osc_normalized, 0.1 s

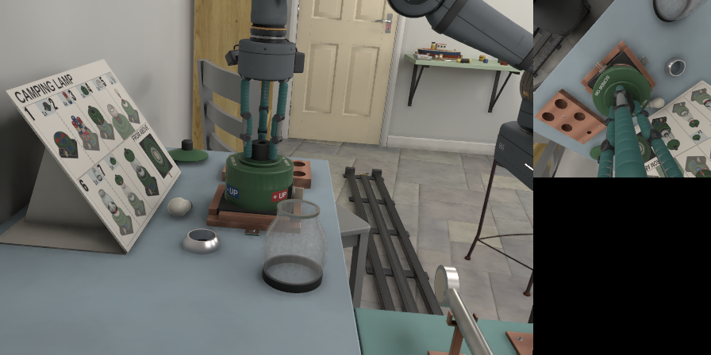R 636 61 128, 0 0 -100, -1 100 0, 38. Camera 590 985 406, 3 -94 -34, -100 -6 7

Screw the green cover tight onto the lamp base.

[0.000, 0.000, 0.000, 0.000, 0.000, 0.000, 0.57]
